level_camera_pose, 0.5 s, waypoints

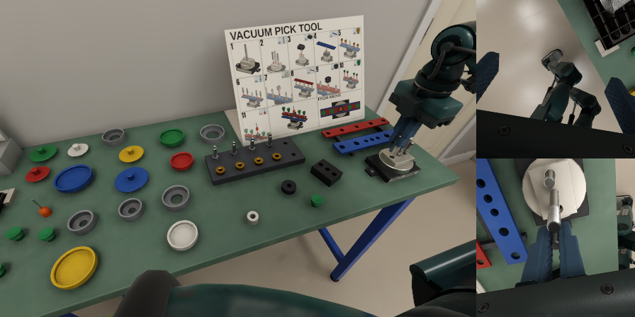R 371 348 411, -1 100 0, 31 0 -95, 9. L -524 231 -18, -1 100 1, 46 0 89, 110. Base. Head -18 45. Camera 448, 0 71 71, 100 0 0
R593587353499600500531500405009 L369558246499600501546500589110 B500500500 E500500

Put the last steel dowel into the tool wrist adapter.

R595589352500600500531500405000
